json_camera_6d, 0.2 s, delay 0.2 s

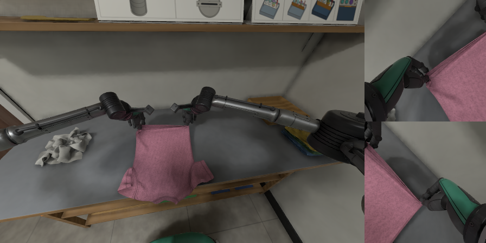R 23 8 596, -2 74 67, -34 -64 69, 0, tips 12 44 124, 22 46 124, 5 54 126, -13 47 122, -28 48 109. L -198 28 570, -4 74 67, 0 67 -74, 0, tips 16 -51 122, 25 -60 126, 3 -50 124, -12 -51 122, -28 -52 109. Base. Head -9 34. Camera 1281, 2 -73 -68
{"right": {"position": [0.023, 0.008, 0.596], "rotation": [-0.942, 0.209, -0.264, -0.336, -0.640, 0.691], "gripper": 0.000, "thumb": [0.012, 0.044, 0.124], "index": [0.022, 0.046, 0.124], "middle": [0.005, 0.054, 0.126], "ring": [-0.013, 0.047, 0.122], "little": [-0.028, 0.048, 0.109]}, "left": {"position": [-0.198, 0.028, 0.570], "rotation": [0.999, 0.030, 0.021, -0.004, 0.670, -0.742], "gripper": 0.000, "thumb": [0.016, -0.051, 0.122], "index": [0.025, -0.060, 0.126], "middle": [0.003, -0.050, 0.124], "ring": [-0.012, -0.051, 0.122], "little": [-0.028, -0.052, 0.109]}, "base": [0.000, 0.000, 0.000], "head": [-0.151, 0.600]}

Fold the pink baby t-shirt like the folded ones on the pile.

{"right": {"position": [0.017, -0.004, 0.633], "rotation": [-0.942, 0.210, -0.262, -0.336, -0.623, 0.707], "gripper": 0.000, "thumb": [0.020, 0.079, 0.104], "index": [0.018, 0.028, 0.115], "middle": [0.005, 0.041, 0.120], "ring": [-0.013, 0.048, 0.122], "little": [-0.027, 0.049, 0.109]}, "left": {"position": [-0.203, 0.019, 0.602], "rotation": [1.000, 0.026, 0.016, -0.005, 0.656, -0.755], "gripper": 0.000, "thumb": [0.020, -0.079, 0.105], "index": [0.020, -0.039, 0.117], "middle": [0.005, -0.045, 0.120], "ring": [-0.012, -0.051, 0.122], "little": [-0.028, -0.052, 0.109]}, "base": [0.000, 0.000, 0.000], "head": [-0.154, 0.600]}
